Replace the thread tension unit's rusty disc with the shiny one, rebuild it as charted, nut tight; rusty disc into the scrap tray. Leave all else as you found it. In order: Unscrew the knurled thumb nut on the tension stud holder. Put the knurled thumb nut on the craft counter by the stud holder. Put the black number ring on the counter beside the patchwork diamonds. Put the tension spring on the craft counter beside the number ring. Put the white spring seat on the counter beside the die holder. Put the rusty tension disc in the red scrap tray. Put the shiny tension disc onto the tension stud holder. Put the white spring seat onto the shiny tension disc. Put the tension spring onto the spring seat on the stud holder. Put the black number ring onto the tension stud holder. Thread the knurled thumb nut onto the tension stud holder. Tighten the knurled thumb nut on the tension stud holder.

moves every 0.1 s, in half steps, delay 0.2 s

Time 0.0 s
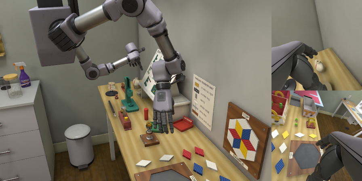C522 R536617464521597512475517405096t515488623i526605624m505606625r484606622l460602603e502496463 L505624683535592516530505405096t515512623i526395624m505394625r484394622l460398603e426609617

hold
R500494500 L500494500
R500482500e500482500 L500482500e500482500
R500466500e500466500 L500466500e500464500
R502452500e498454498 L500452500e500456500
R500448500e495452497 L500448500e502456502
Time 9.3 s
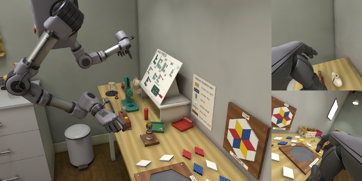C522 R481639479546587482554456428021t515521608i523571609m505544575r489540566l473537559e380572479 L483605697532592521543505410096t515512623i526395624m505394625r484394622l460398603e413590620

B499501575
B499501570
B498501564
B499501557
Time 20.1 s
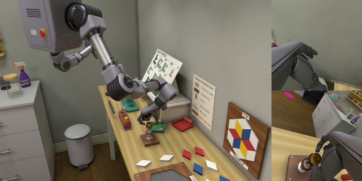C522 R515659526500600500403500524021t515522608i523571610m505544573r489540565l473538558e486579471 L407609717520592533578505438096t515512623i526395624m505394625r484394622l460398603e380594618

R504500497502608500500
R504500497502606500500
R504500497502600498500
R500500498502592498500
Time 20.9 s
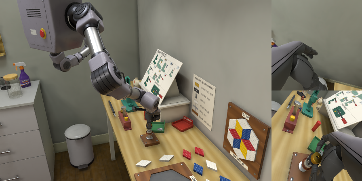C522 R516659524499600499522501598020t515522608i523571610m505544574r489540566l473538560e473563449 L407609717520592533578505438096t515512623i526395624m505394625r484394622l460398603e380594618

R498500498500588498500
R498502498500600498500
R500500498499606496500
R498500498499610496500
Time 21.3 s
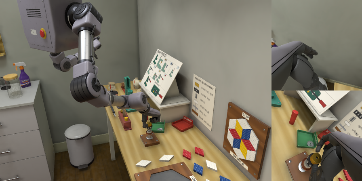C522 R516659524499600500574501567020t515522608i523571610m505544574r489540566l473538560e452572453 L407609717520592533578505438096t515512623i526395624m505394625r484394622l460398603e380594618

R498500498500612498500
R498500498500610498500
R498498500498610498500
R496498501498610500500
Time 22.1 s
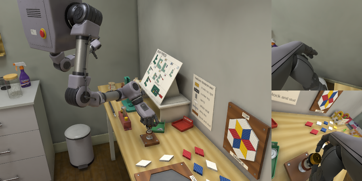C522 R515659523501600501565501424020t515522608i523571610m505544574r489540566l473538560e438595489 L407609717520592533578505438096t515512623i526395624m505394625r484394622l460398603e380594618

R498498502496560503500
hold
hold
hold
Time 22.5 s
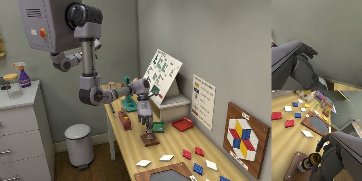C522 R514659524500600500508500400020t515522608i523571610m505544574r489540566l473538560e449599499 L408609717520592533578505438096t515512623i526395624m505394625r484394622l460398603e380594618

Ri500499499
R502500500t501504500i500495499
R502500500500498500500
R500500500500496498500t500504500i499495500
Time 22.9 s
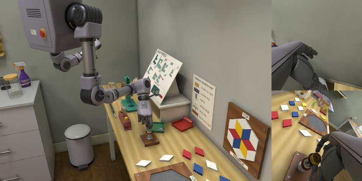C522 R514659524500600500506500400020t515522608i523570609m505544574r489540566l473538560e450599499 L407609717520592533578505438096t515512623i526395624m505394625r484394622l460398603e380594618

R500500500500496500500t500498500i500496500
R500500498500492500500i500496501
R502500498500478500500t500500499i500499499
R500500500500460500500t501507498i500495497m500500498r500500498l500500498
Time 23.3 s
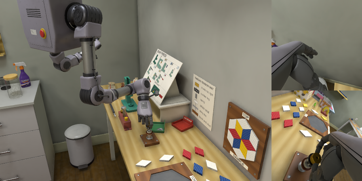C522 R514659524500600500509500400015t515524608i522565609m505544574r489540566l473538560e449599499 L407609717520592533578505438096t515512623i526395624m505394625r484394622l460398603e380594618

R502500498500430500500t501509497i500493496m500500497r500500497
R504500497502404500500t501506499i500495498m500500497r500500497l500500497
R504500497502392500500i500495498m500500497r500500497
R504500497500390498500t500507498i499494497m500500497r500500497l500500498
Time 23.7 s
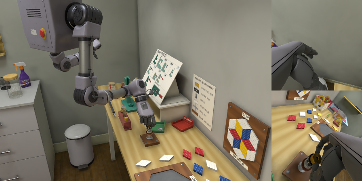C522 R515659523500600500548500412012t516526608i522563608m505544572r489540564l473538558e443598495 L407609717520592533578505438096t515512623i526395624m505394625r484394622l460398603e380594618

R504500499500388498500t500508497i499492496m500500497r500500497l500500498
R504500499502390500500t500509497i499491496m500500497r500500497l500500498
R504500501502390500500t501509497m500500497r500501497l500500498
R504500501502390500500t502511496i499488495m500500497r500501497l500501498
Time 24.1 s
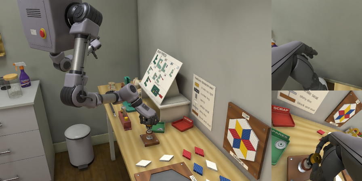C522 R516659523500600499597500474012t515527608i522563609m505544568r489540560l473538555e435590478 L407609717520592533578505438096t515512623i526395624m505394625r484394622l460398603e380594618

R502500502502388502500t502512496m500500497l500501498
R502500502502392502500
R502500502502402502500m500501498r500501499l500501498
R502500502500414502500
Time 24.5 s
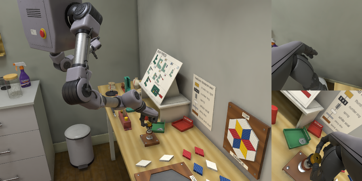C522 R516659524500600500585500553012t515527608i522563609m505544564r488541557l473539553e445577458 L408609717520592533578505438096t515512623i526395624m505394625r484394622l460398603e380594618

R502500502500418500500
R500500502500420502500
R500502502498422502500
R500502502498418502500
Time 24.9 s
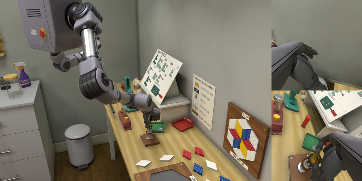C522 R516659525501600500543500590012t515527608i522563609m505545563r488542556l472539551e464566449 L407609717520592533578505438096t515512623i526395624m505394625r484394622l460398603e380594618

R498502502498414502500
R498500502500410502500
R498500502500398502500
R496500503498392502500
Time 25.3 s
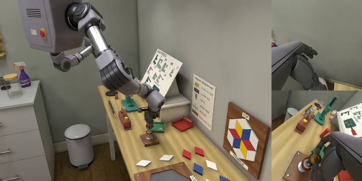C522 R516659525501600500476501597012t515527608i522563609m505545563r488542556l472539551e483560451 L408609717520592533578505438096t515512623i526395624m505394625r484394622l460398603e380594618

R496500501498392502500
R496500501498390502500
R496500501498404502500
R496500501498422502500
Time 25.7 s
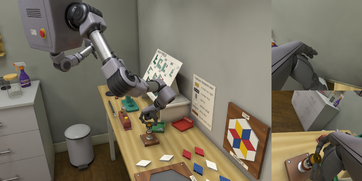C522 R515659525501600501414500551012t515527608i522563609m505545563r488542556l472539551e487571463 L407609717520592533578505438096t515512623i526395624m505394625r484394622l460398603e380594618

R498500500496454501500
R498500502498484500500
hold
hold
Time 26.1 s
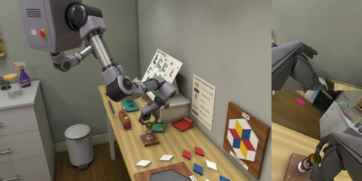C522 R515659525500600500400500507012t515527608i522563609m505545563r488542556l472539551e484583477 L407609717520592533578505438096t515512623i526395624m505394625r484394622l460398603e380594618

R500500502498502500500t501509497i499491496r500501500l500501500
R500500502498506500500t500503499i500497499r500501500l500501500
R500500502500508500500t500499500i500501500r500499500l500499500
R500500500500512500500r500499500l500499500
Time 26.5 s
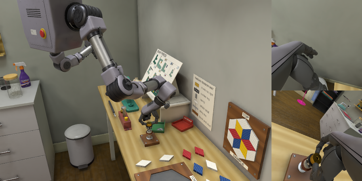C522 R515659525500600500400500507012t515527608i522563609m505545563r488543556l472540551e484584477 L407609717520592533578505438096t515512623i526395624m505394625r484394622l460398603e380594618

R500500500500532500500t500499500i500501500
R500500502500556500500t500499500i500501500
R502500500500582500500t500496500i500503500
R504500497500598500500t500494501i500506500m500499504r500499503l500499503
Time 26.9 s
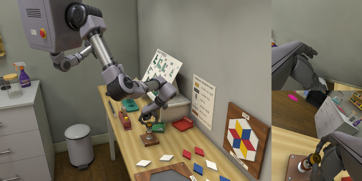C522 R515659526500600500402500519015t515525608i522565610m505545563r488542556l472539551e485581474 L407609717520592533578505438096t515512623i526395624m505394625r484394622l460398603e380594618

R503500495500606500500t501496500m500498507r500499505l500499504
R504500497502610500500t501500500i500503500m500498507r500499505l500498505
R502500498502602500500t500502499m500500506r500499506l500499505
R502500498502596498500t500502500m500501504r500499505l500500504
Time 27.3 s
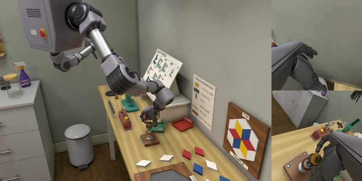C522 R516659525499600499444501583022t515520609i523570610m505543568r489541560l473538554e488567459 L407609717520592533578505438096t515512623i526395624m505394625r484394622l460398603e380594618

R502500498502592498500m500501503
R500500498502584498500t500501500r500500502
R500500498502580498500m500500501l500500501
R500500498502580498500
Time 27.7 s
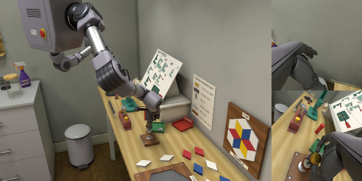C522 R516659525499600499503501600020t516522609i523571610m505544573r489540565l473538559e480560450 L407609717520592533578505438096t515512623i526395624m505394625r484394622l460398603e380594618

R500500498502580498500
R498500498500584498500
R498502498500596498500
R497502496500604498500
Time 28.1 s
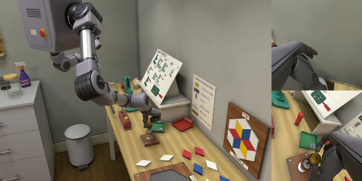C522 R516658524499600500558500582020t516522608i523571610m505544574r489540566l473538560e459568450 L407609717520592533578505438096t515512623i526395624m505394625r484394622l460398603e380594618

R497500496500606498500
R498500498498610498500
R498500498498610498500
R496500501498610498500
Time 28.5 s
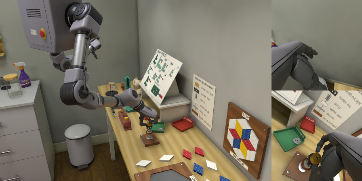C522 R516659523499600501599501512020t516522608i523571610m505544574r489540566l473538560e441580462 L407609717520592533578505438096t515512623i526395624m505394625r484394622l460398603e380594618

R496498499498608500500
R496500501498610500500
R496500503496608501500
R496498503496606501500
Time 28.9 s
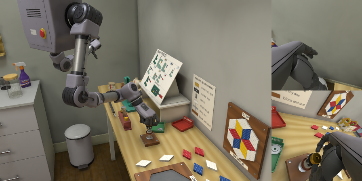C522 R515659523500600502578501437020t516522608i523571610m505544574r489540566l473538560e435592482 L407609717520592533578505438096t515512623i526395624m505394625r484394622l460398603e380594618

R496498503498596502500
R498498500498574502500
R498498500496540503500
hold
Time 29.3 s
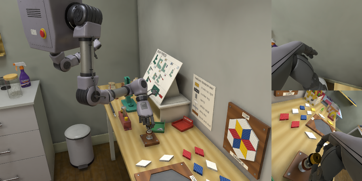C522 R514659524501600501517501401020t516522608i523571610m505544574r489540566l473538560e445598497 L407609717520592533578505438096t515512623i526395624m505394625r484394622l460398603e380594618

R498500500498502500500
hold
hold
R500500500500498500500t500502500i500497500
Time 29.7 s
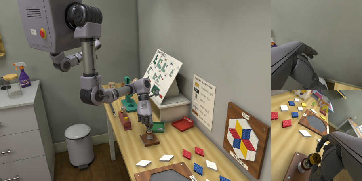C522 R514659524501600500506500400020t516522608i523571610m505544574r489540566l473538560e449599499 L407609717520592533578505438096t515512623i526395624m505394625r484394622l460398603e380594618

Rt500504500i500495500
R500500500500498500500t500504500i500495500
R500500500500496500500t500503500i500495500
R500500498500496500500t500497500i500495500
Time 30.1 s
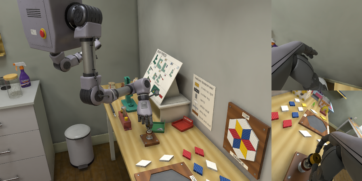C522 R514659524501600500507500400015t516525608i523567610m505544574r489540566l473538560e449599499 L407609717520592533578505438096t515512623i526395624m505394625r484394622l460398603e380594618

R500500498500492500500t500498500i500499500
R502500500500478500500t501503499i500496498m500500499r500500499l500500499
R502502500500460500500t501509497i500492495m500500497r500500497l500500497
R502502498500430500500t501512496i499489494
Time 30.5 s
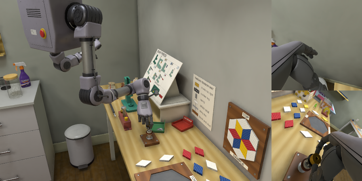C522 R514658524500600500512500401015t516524609i522564610m505544574r489540566l473538560e448599499 L407609717520592533578505438096t515512623i526395624m505394625r484394622l460398603e380594618

R504500497500404500500m500500497r500500497l500500497
R504498497500390500500t502512496i499488495m500500497r500500497l500500498
R504498497502392500500m500500497l500500498
R504500499502388500500m500500497r500500497l500500498
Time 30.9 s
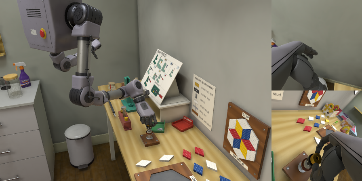C522 R515659523500600500564500423012t515527608i522563609m505544570r489540562l473538556e440596492 L407609717520592533578505438096t515512623i526395624m505394625r484394622l460398603e380594618

R504500499502390500500m500500497l500501498
R502500502502392500500m500500497r500501497l500501498
R502500502500390500500
R502500502500388500500m500500497r500501498l500501498
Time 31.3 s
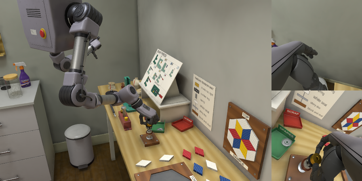C522 R516659523500600500599500484012t515526608i522562609m505544567r489540559l473538554e436586472 L407609717520592533578505438096t515512623i526395624m505394625r484394622l460398603e380594618

R502500502502390502500
R502500502502400502500
R500500502500414502500m500501499r500501499l500501499
R500500502500418502500
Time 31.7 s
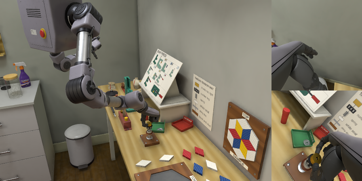C522 R516658524500600500573500568011t515527608i522562609m505544563r488541557l472539551e450574454 L407609717520592533578505438096t515512623i526395624m505394625r484394622l460398603e380594618

R500502502500422502500
R500502502500422502500
R500502502498418502500
R498502502498412502500
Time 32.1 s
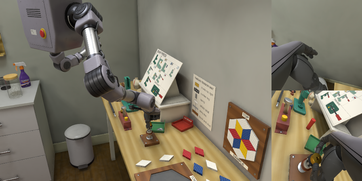C522 R516659525501600500523500597012t515527608i522562609m505545562r488542556l472540551e469564449 L407609717520592533578505438096t515512623i526395624m505394625r484394622l460398603e380594618

R498500502498406502500
R496500503500398502500
R496500503500392502500
R496500501498392502500
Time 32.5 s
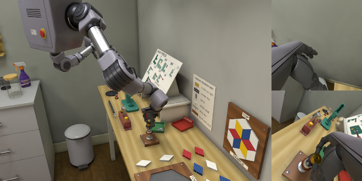C522 R516659525501600500457501591012t515527608i522562609m505545562r488542556l472540551e486561453 L407609717520592533578505438096t515512623i526395624m505394625r484394622l460398603e380594618

R496500501498394502500
R496500501498400502500
R498500500498422502500
R498500500496454501500
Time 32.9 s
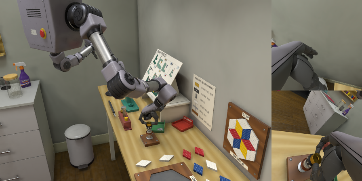C522 R515658525501600501406500534012t515527608i522562609m505545562r488542556l472540551e487575468 L407609717520592533578505438096t515512623i526395624m505394625r484394622l460398603e380594618

R498500500498484500500
hold
hold
R500500502498502500500t502509497i499492496r500501500
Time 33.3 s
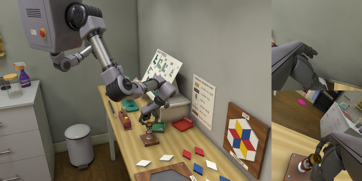C522 R515658525500600500400500506012t515527608i522562609m505545562r488542556l472540551e484583477 L407609717520592533578505438096t515512623i526395624m505394625r484394622l460398603e380594618

R500500502498504500500t501503499i500497499r500501500
R500500502500508500500t500499500i500501500r500499500
R500500500500512500500r500499500
R500500500500532500500t500499500i500501500
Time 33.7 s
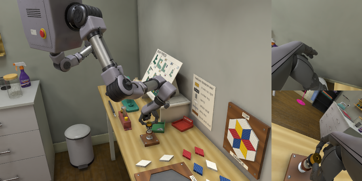C522 R515658525500600500400500508012t515526608i522563610m505545562r488543556l472540551e484584477 L407609717520592533578505438096t515512623i526395624m505394625r484394622l460398603e380594618

R500500502500558500500t500499500
R502500500500582500500t500496500i500503500
R504500497502598500500t500494501i500507500m500499504r500499503l500499503
R504500497502606500500t501495500i501506500m500498507r500499505l501498505
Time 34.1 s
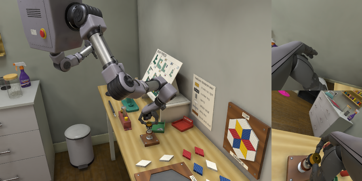C522 R515658526500600499405500531015t515525608i522564610m505545562r488542556l472540551e486579471 L407609717520592533578505438096t515512623i526395624m505394625r484394622l460398603e380594618

R504500497502608500500t501499500i500503500m500498507r500499505l501498506
R504500497502604500500t501502500m500500506r500499506l500499505
R503500495500598498500t500503500m500501505r500499505l500499504
R502500498502590498500
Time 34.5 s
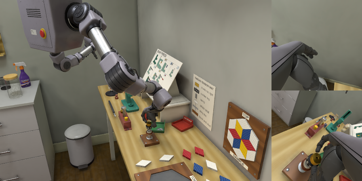C522 R516659525499600499461501592022t515520609i523571610m505542569r489541561l473538556e487563456 L407609717520592533578505438096t515512623i526395624m505394625r484394622l460398603e380594618

R498500498504582499500r500500502
R500500498502582500500m500500501
R500500498502582498500
R498500498499580496500
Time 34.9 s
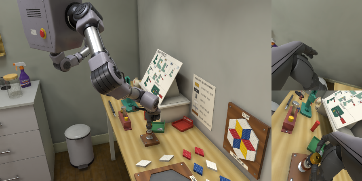C522 R516658524499600500524500597020t515522609i523570610m505544574r489540566l473537559e475561449 L407609717520592533578505438096t515512623i526395624m505394625r484394622l460398603e380594618

R497500496500584498500
R500500498500596498500
R498502498500604498500
R498502498500610498500
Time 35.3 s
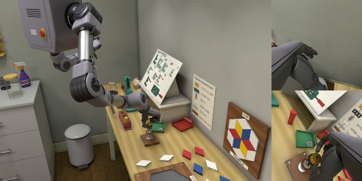C522 R516658524499600500576501565019t515522609i523570610m505543574r489540566l473537559e454571452 L407609717520592533578505438096t515512623i526395624m505394625r484394622l460398603e380594618

R498500498498608498500
R498498498498608498500
R496500499498610498500
R496500499498608498500
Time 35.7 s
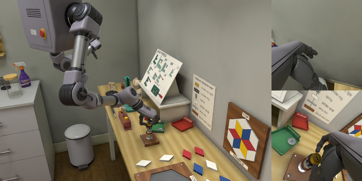C522 R516659523499600501600501502019t515522609i523570610m505543574r489540566l473537559e438583467 L407609717520592533578505438096t515512623i526395624m505394625r484394622l460398603e380594618

R496500501498610500500
R496498503498608500500
R496498503496604503500
R496500503496596503500
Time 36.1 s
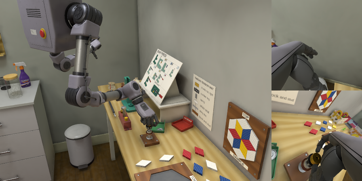C522 R515659523501600502564501423020t515522609i523570610m505543574r489540566l473537559e437594487 L407609717520592533578505438096t515512623i526395624m505394625r484394622l460398603e380594618

R498498502498576500500
R498498500498540500500
hold
hold
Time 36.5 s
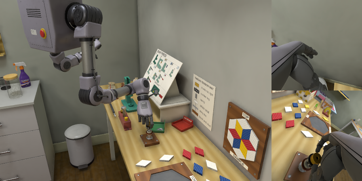C522 R515658524501600501508500400020t515522609i523570610m505543574r489540566l473537559e448599498 L408609717520592533578505438096t515512623i526395624m505394625r484394622l460398603e380594618

hold
Rt500502500i500497500
R500500500500498502500t500505500i499495500
Ri499495500
R500500500500496500500t500501500i499495500
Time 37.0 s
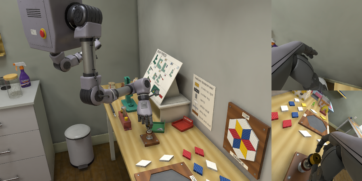C522 R514658524501600500506500400019t515523609i523570610m505543574r489540566l473537559e449599499 L407609717520592533578505438096t515512623i526395624m505394625r484394622l460398603e380594618

R500500500t500497500i499495500
R500500500500492500500t500498499i500499499
R502500500500478500500t501504498i500496497m500500499r500500499l500500499
R500500500500458500500t501509497i499492496m500500497r500500497l500500497
